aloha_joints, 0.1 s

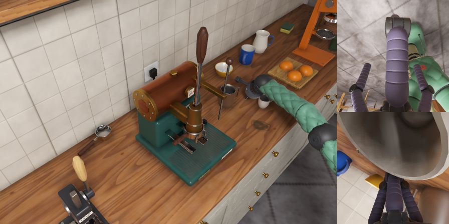R joints 65 42 7 31 -28 49 125, 292 -976 17, -1 -60 -80, 1 80 -60, 2. L joints -25 45 -9 84 -19 69 33, 570 -15 55, 0 0 -100, 0 -100 0, 102. Torso joints 96. Camera 690 138 995, 1 -71 -71, -100 -2 0
[-0.434, 0.793, -0.152, 1.461, -0.339, 1.211, 0.582, 1.00, 1.140, 0.740, 0.128, 0.536, -0.496, 0.858, 2.174, 0.02, 0.096]

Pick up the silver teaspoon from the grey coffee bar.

[-0.434, 0.794, -0.152, 1.460, -0.339, 1.211, 0.582, 1.00, 1.141, 0.707, 0.134, 0.583, -0.416, 0.883, 2.076, 0.00, 0.096]
